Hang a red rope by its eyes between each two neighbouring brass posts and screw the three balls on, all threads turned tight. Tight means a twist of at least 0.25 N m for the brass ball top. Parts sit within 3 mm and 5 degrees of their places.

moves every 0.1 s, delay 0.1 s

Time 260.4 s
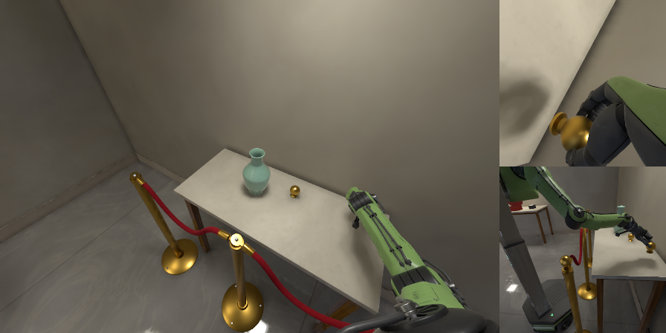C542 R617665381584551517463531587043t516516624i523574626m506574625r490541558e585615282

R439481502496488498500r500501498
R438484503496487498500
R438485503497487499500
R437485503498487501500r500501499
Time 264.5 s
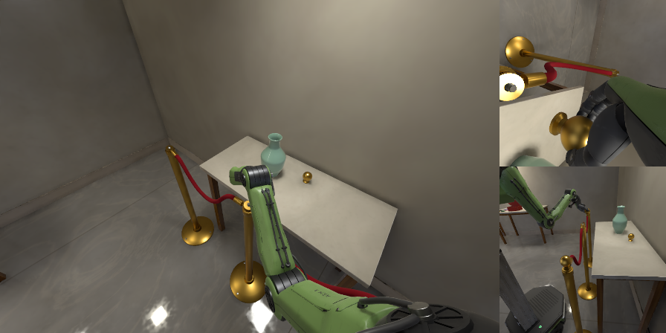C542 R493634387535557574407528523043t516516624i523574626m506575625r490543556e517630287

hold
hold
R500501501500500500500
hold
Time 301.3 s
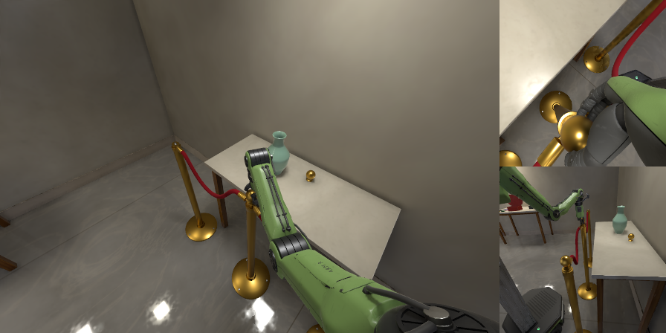C542 R498652377450581531570559461050t516513625i524578625m506578625r490543556e521619304

R500494507498441498500t500480499i500522500m500522500r500499505
R498494506498441498500r500499506
R497494506498440499500t500491499m500510500r500499505
R496496505497441500500
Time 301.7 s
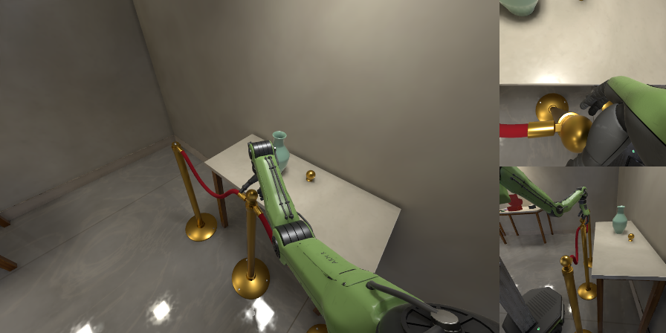C542 R498650378447583482579556526091t515494624i524600625m506599625r490541562e522613310

R495498505497441500500
R494500503498441501500r500500501
R494500501498441501500
R494500500498441501500
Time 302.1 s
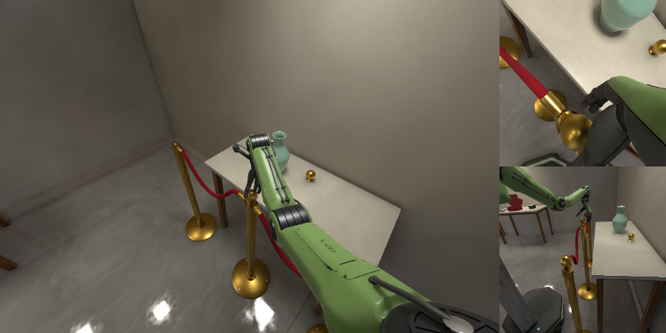C542 R497649378479581445534558574096t515491624i524602625m506602625r490540565e519605316

R494500500499441502500
R494500498499441502500
R494500496499441502500
R495499495500441502500
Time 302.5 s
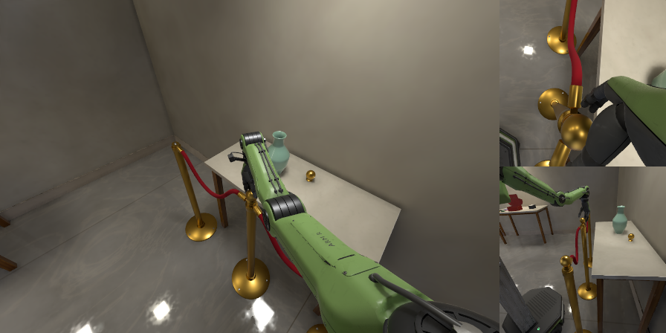C542 R496649378526580446467560572096t515491624i524602625m506602625r490541566e515600319

R496500495500441502500
R497500494500441502500
R499500494500441502500
R500500493501441502500
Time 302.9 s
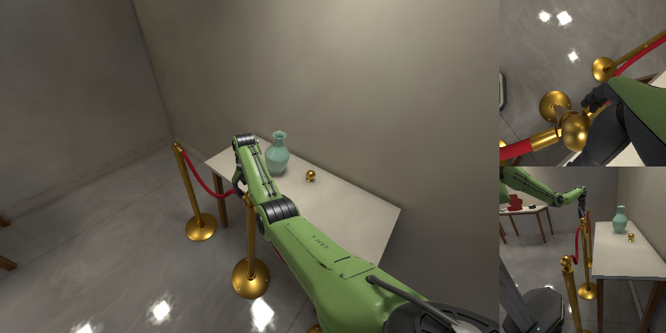C542 R496649378556581483422559523096t515491624i524602625m506602625r490541566e512602316

R502499493501441502500
R503500494501444501500
R504500496501448501500
R504502494502450501500
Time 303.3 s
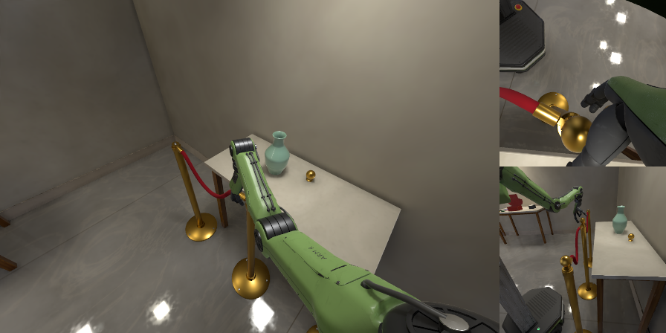C542 R496649377548582530429557458096t515491624i524602625m506602625r490541566e511609310

R505504490503448501500
R505507491502459500500
R504511497501479499500
R503511502500489499500
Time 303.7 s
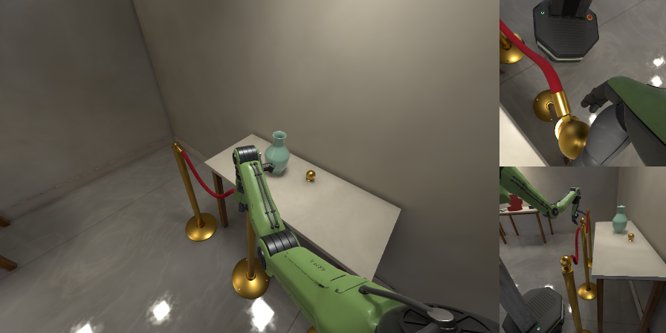C542 R496650374517581556470559425096t515491624i524602625m506602625r490541566e513617303

R501509503500484499500
R503504503501480499500
R508501502501482499500
R511500503501486498500
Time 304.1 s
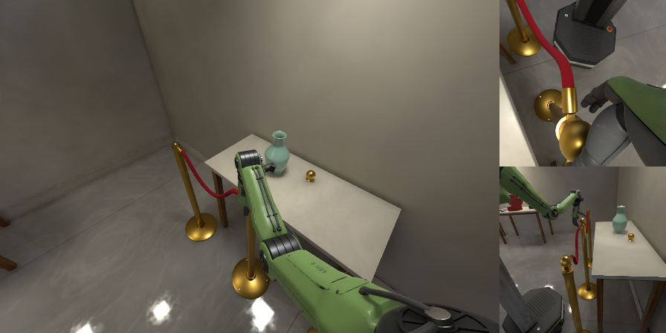C542 R497654375505581559488559420096t515491624i524602625m506602625r490541566e515618302

R511500505501489498500
R508500504501493499500
R504500502500497499500
hold
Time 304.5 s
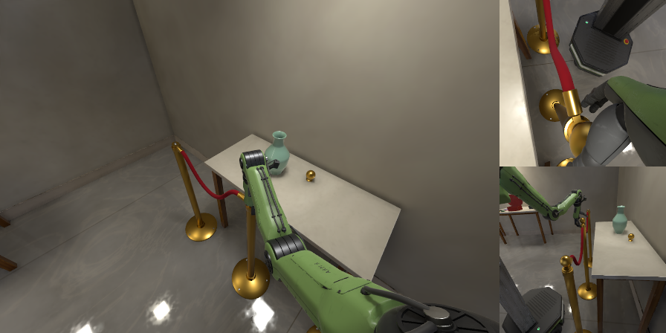C542 R500654377497580560503560420096t515491624i524602625m506602625r490541566e517619302

R500500500500500500500
hold
hold
hold
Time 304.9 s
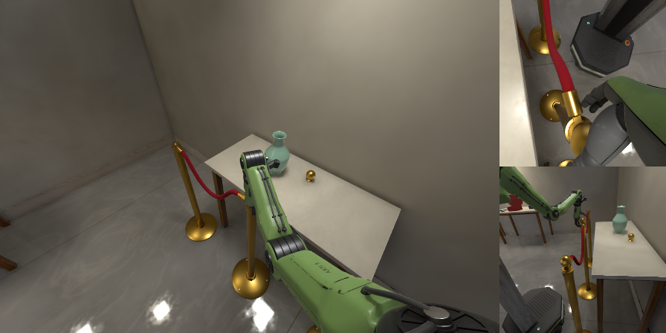C542 R500654377496580560503560420096t515491624i524602625m506602625r490541566e517619303

hold
hold
hold
hold
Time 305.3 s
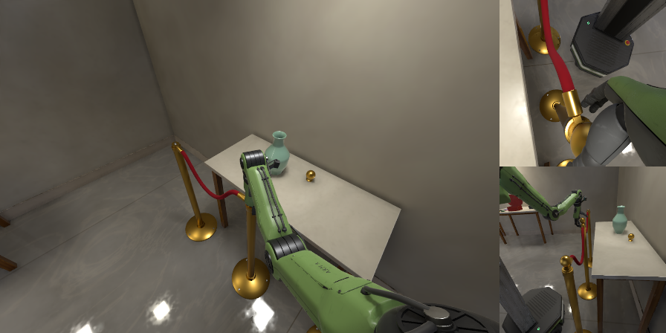C542 R500654377496580560503560420096t515491624i524602625m506602625r490541566e517619303

hold
hold
hold
hold
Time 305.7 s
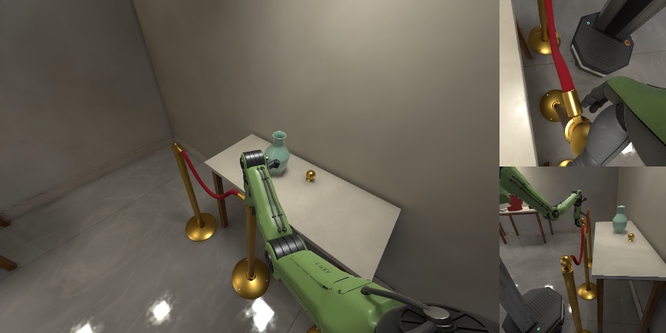C542 R500654377496580560503560420096t515491624i524602625m506602625r490541566e517619303

hold
hold
hold
Ri500499500
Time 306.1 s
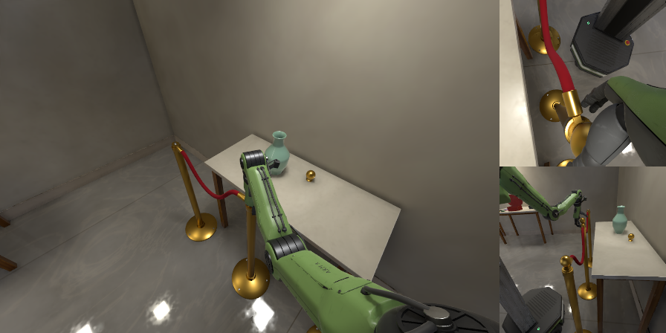C542 R500654377496580560503560420096t515491624i524602625m506602625r490541566e517619303

R500498500t500510501i500499501m500492500
R499496498t500514500m500488500
R498491497502500501500t500513500m500488500
R499486495506501502500t500501500i500496500m500499500
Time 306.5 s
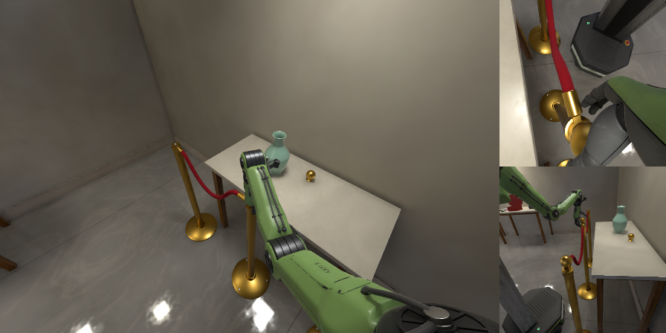C542 R500653376496580560503560420085t515499625i524602625m506596625r490541566e517619303

R498488496506501502500t500506501i500490500m500497500r500500499
R492498501499500501500t500502500i500496499m500497500r500499500
R489506505494499499500i500491500
R492507505495499499500t500503500i500500501
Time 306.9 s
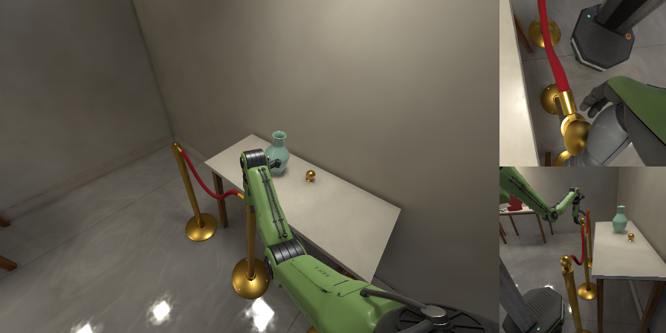C542 R498649376495578562501563422070t515507625i524594625m506589625r490540566e515619303

R497505502t500499500i500498500
R500502499499500500500i500498499r500501500
Ri500499499
R500500500i500497500
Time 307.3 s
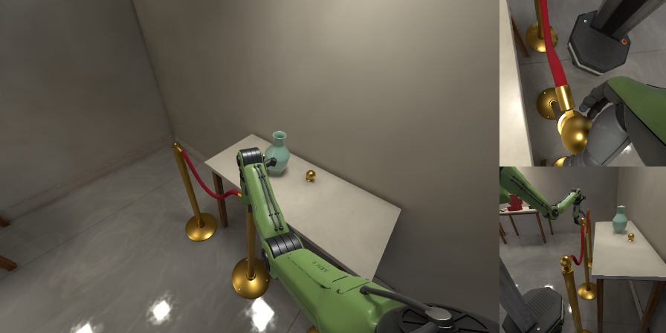C542 R497651376495580560502560420067t515507625i524591626m506588625r490540566e515618303

Rt500505500i500499500m500497500
Rt499500500i500497500m500499500
Rt500506500i500497500m500497500
Rt500503500i500496500m500495500
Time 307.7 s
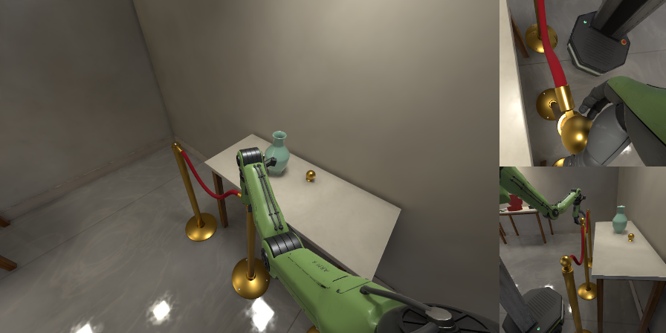C542 R497651376495580559502560420064t515509625i524588625m506586625r490541566e515618303

Ri500495500
Rt500503500i500495500m500495500
Rt500504500i500495500m500495500
Ri500495500m500495500
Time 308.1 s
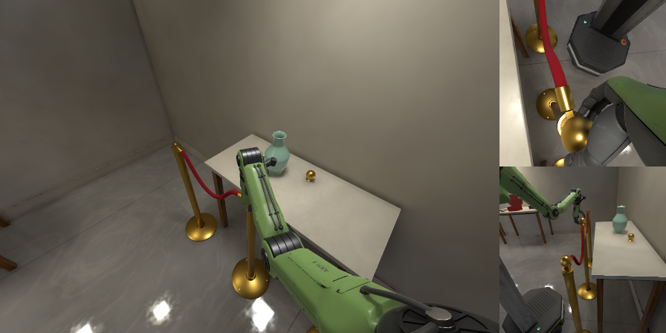C542 R497651377495580560502560420056t515512625i524583625m506581625r490541566e515618303

Rt500504500i500495500m500495500
Rt500504500i500495500m500495500
Rt500499500i500495500m501500500
Ri500495500
Rt500510498m500495498r500500499
Rt501523496i499490498m499488497r500500497
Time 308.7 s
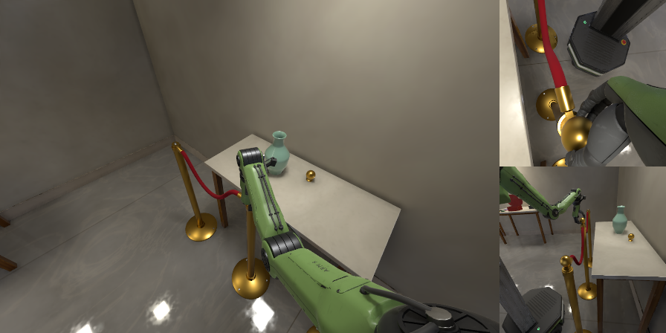C542 R497651376495580559502560420048t515514625i524576626m507577626r490541566e515618303

Rt502533491i498485496m499484495
Rt502531492i498484496r500500497
R499500500500505500500t502532491i499483496m500483495r500500497
R497501500499521501500
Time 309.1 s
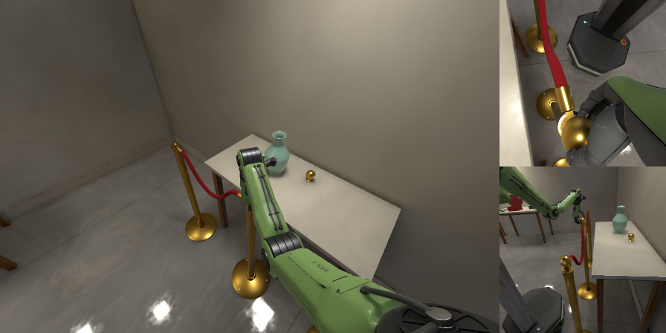C542 R497651376495580559502560420043t515517624i523575625m506576625r490541562e515618303

R495501500499537501500r500500497
R495501502498548501500
R494501503497553500500r500501497
R494501504497555500500
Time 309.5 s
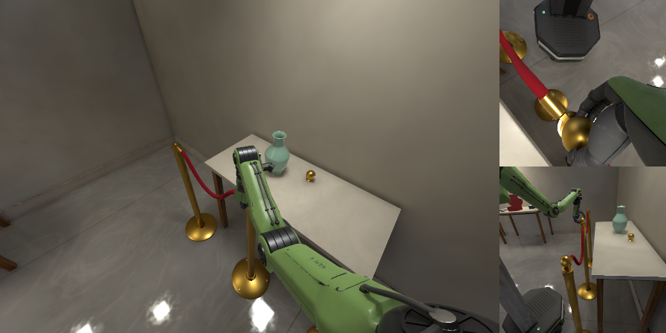C542 R497652377531582549453558433043t514517624i524574625m507576625r490541559e513614307

R495501505498555499500
R496501505498555499500t505531492r500501498
R497502506499555499500
R499502506499556499500
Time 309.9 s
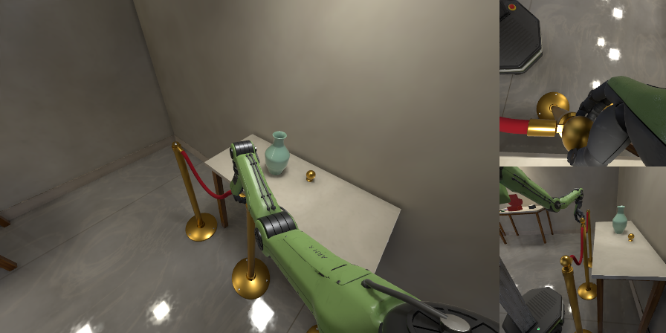C542 R496652377555582516422558477043t514518624i525575625m507576625r490542557e512608312

R500501506499556498500
R501501505499555498500
R503501504500555498500
R504501504501555498500
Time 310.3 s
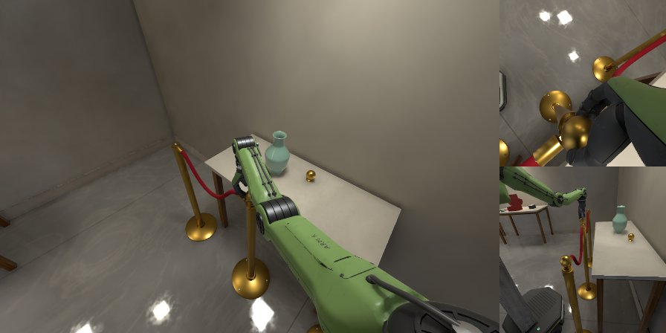C542 R496652378552580471429560538043t515517624i525575625m507576625r490542556e512601317

R505501503501555498500
R506501502501556498500
R507501501501555498500t507532491i497484496r500501500
R508501500501551498500
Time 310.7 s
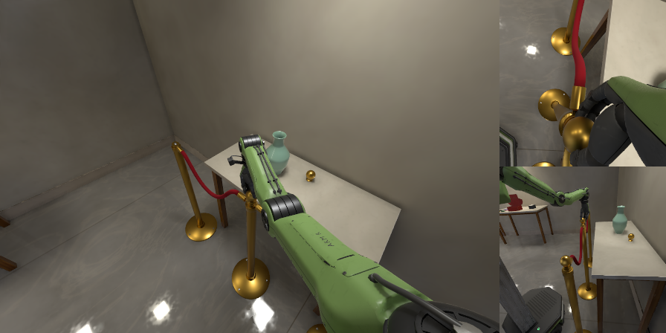C542 R496652378518580443478560577042t509517624i525573625m507576625r490542556e515600318

R507501499501542499500t515531492m498481495
R506500499501524499500t519531492m498481494
R505500499500509499500t522531492
hold
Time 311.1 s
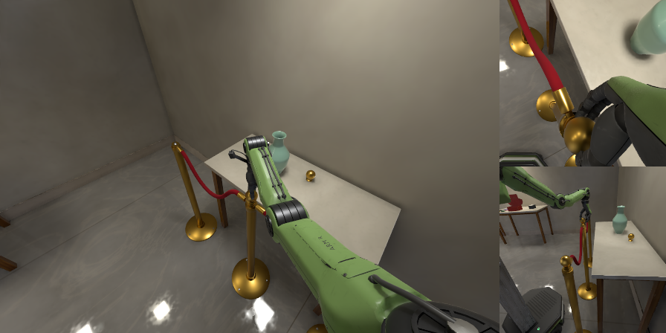C542 R496652378492581442515559579041t504519623i525573625m507577625r490543556e518603317

Rt524531492
Rt515521497i497490498m499487497
Rt504505500i499498500m500497500
Rt498499500i500501500m500501500
Rt499498500i500502500m500502500
Rt500497500i500503500m500503500
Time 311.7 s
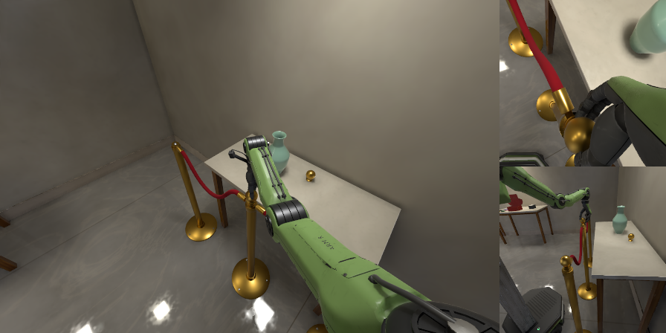C542 R496652378491581441516559579044t504517623i525574625m507579626r490543556e518603317

Rt501494500i500505500m500505500r500499501
Rt505488501i499514500m500512500r500498505
R501500500t508490501m499508500r500499505
Rt508494501i499508500r500499505
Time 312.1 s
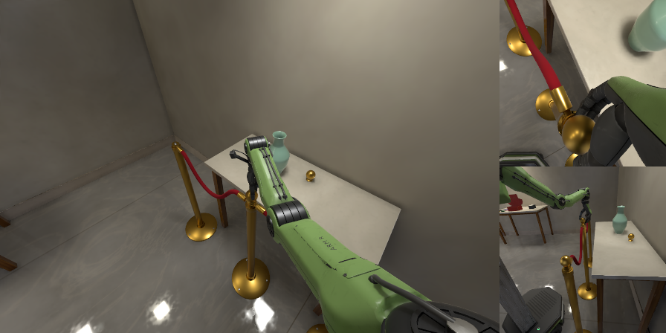C542 R497652378491581441517559579056t505511623i525581625m507584626r490542557e518604317

Rt506498500r500499505
R500495500i499499500m500499499r500499505
R500479500t502500500
R504464500501499500500
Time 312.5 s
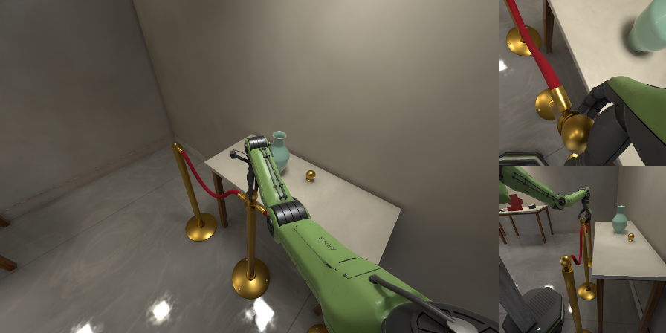C542 R497651378491581441517559579069t514505624i524589625m506589626r490541564e518604317

R516458499504494499500
R532464496507488497500
R547478495511482495500
R554491494514479492500
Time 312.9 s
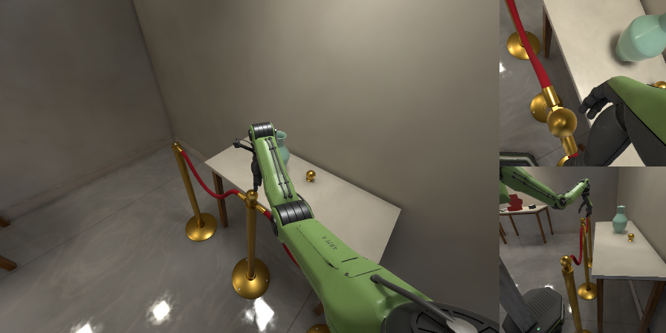C542 R504637378497584446511554583068t515505624i524588625m506588625r490541566e522605317

R554498493516478489500
R550500493517479488500
R545500494517480486500
R542500494516480485500
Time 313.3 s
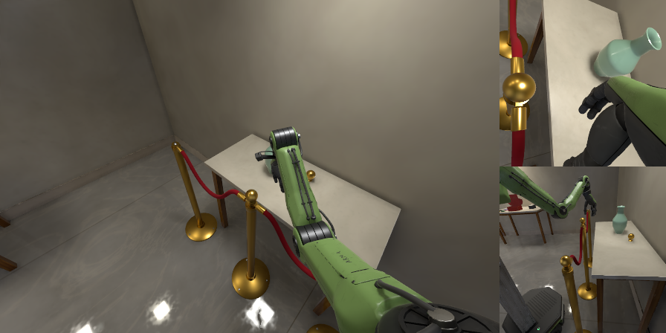C542 R526634376523592469490534594068t515505624i524588625m506588625r490541566e537616308

R541501494514480483500
R539501494513481482500
R538501495511481481500
R537502495509481479500
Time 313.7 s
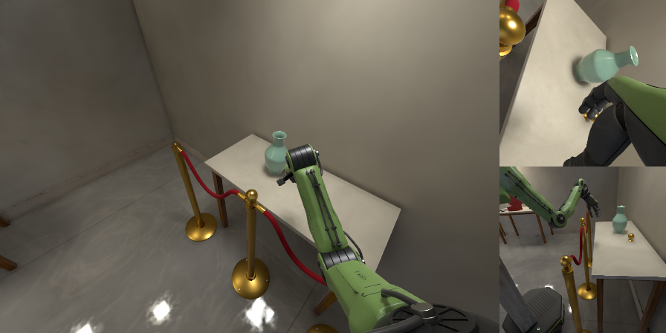C542 R544634375549587499469518593068t515505624i524588625m506588625r490541566e552624296

R537503495506482478500
R535503495504483479500
R531502496502486481500
R524501497501489485500
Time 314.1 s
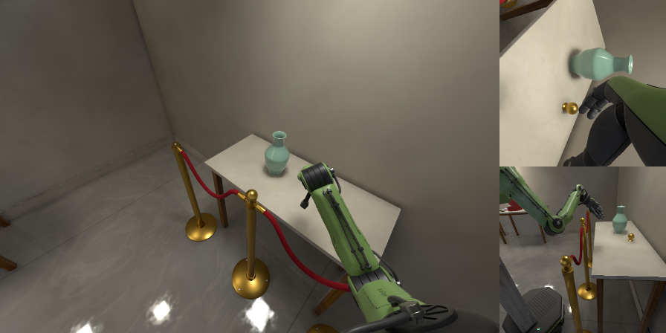C542 R560635374570568523451521585068t515505624i524588625m506588625r490541566e567625285

R513501499500494491500
hold
hold
hold
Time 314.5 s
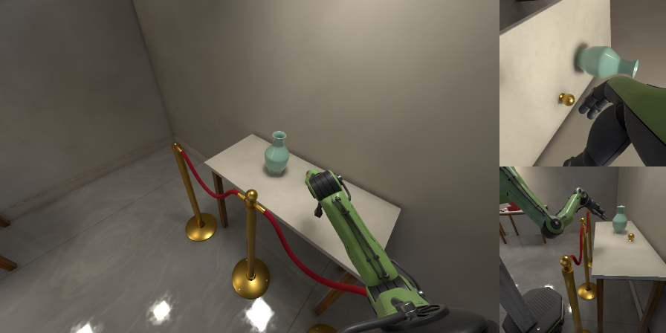C542 R567635374576557532446528579068t515505624i524588625m506588625r490541566e574624281

B505500504
B517500513
B532501526
B546502537
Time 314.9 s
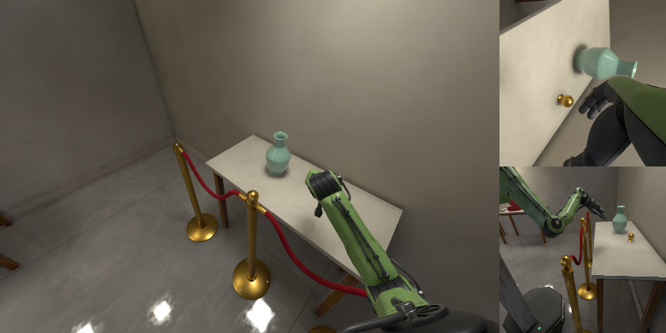C542 R566634375576557532446527580068t515505624i524588625m506588625r490541566e573624283

B555502544
R498501503 B561503547
R499499500 B562503549
B558503546
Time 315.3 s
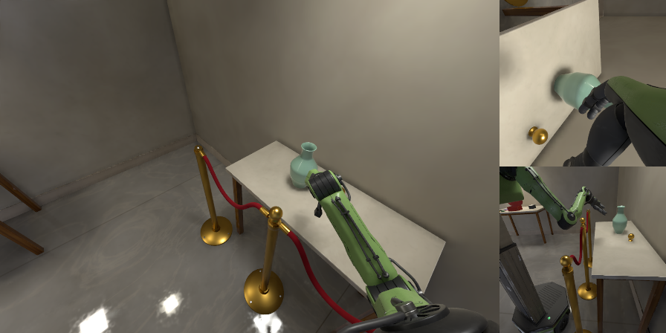C542 R566635374576558531446528579068t515505624i524588625m506588625r490541566e571624285

R499499499 B550502538
B538501529
B524501518
R502498496
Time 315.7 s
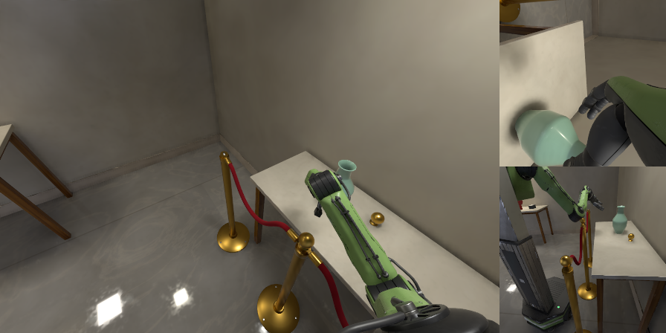C542 R567635374576558531446528579068t515505624i524588625m506588625r490541566e574624279

hold
hold
hold
hold
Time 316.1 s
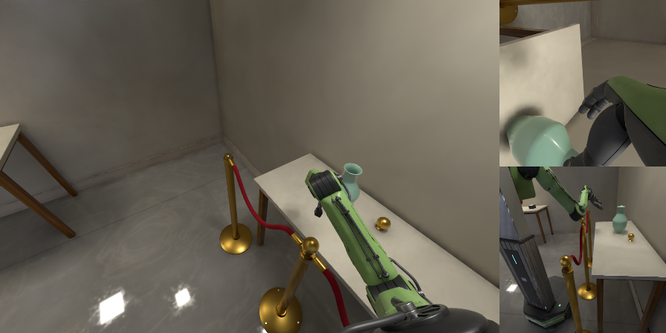C542 R567634374576557531446528580068t515505624i524588625m506588625r490541566e573624282

hold
hold
hold
R500483499500501499500
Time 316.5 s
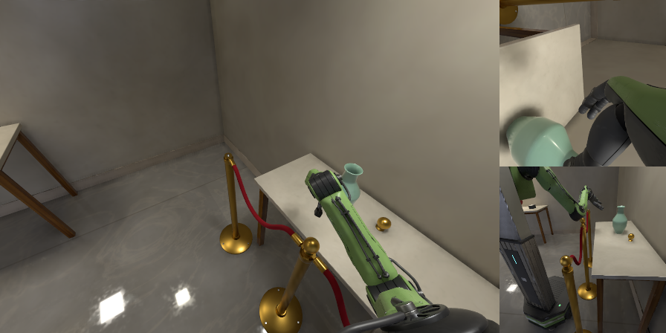C542 R567635374576557531446528580068t515505624i524588625m506588625r490541566e574624281

R499466501500502497500
R500451501500503496500
R504447500500504496500
R521455498501508495500
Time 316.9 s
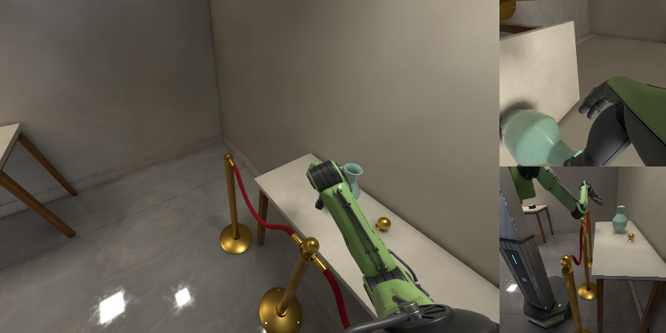C542 R567623374578555530449529581068t515505624i524588625m506588625r490541566e573621286

R538472496502512495500
R550498495503513495500
R555518495503512495500
R555530495502510495500
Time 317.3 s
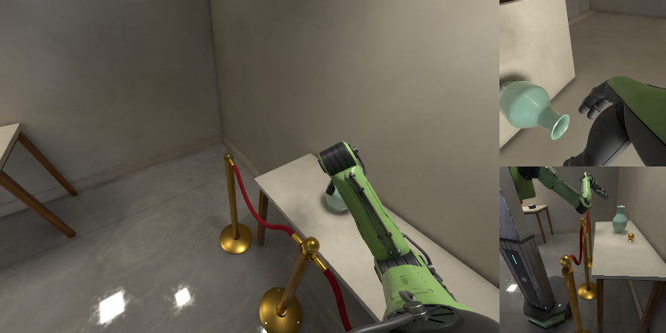C542 R580611373585549519463530588068t515505624i524588625m506588625r490541566e581613290

R554531495502508495500
R553532494502507496500
R553532494503506497500
R553533494504505499500
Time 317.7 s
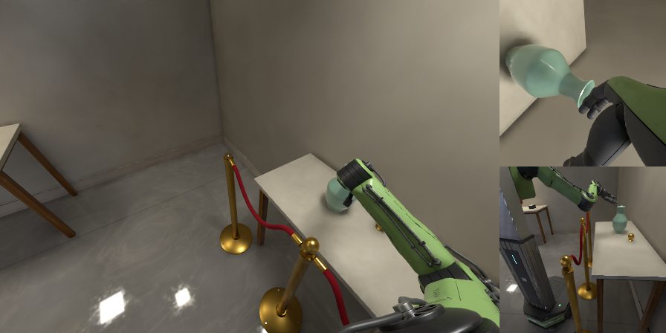C542 R603623370590543509477529593068t515505624i524588625m506588625r490541566e596606280

R552533494504504500500
R547538495503502502500
R540544496502501505500
R529551496500500507500
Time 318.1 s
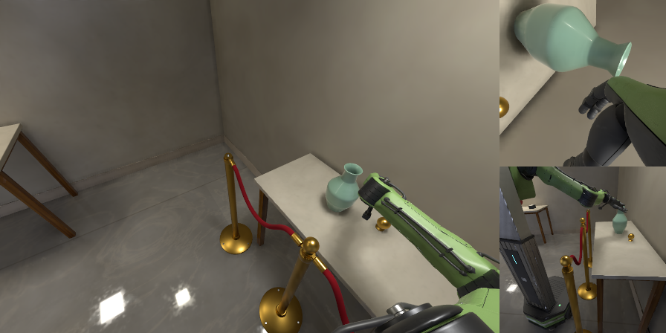C542 R624637368590542506482525595068t515505624i524588625m506588625r490541566e604598273

R518556498498499507500
R508555499497499507500
R502550500497499506500
R499540500497498504500
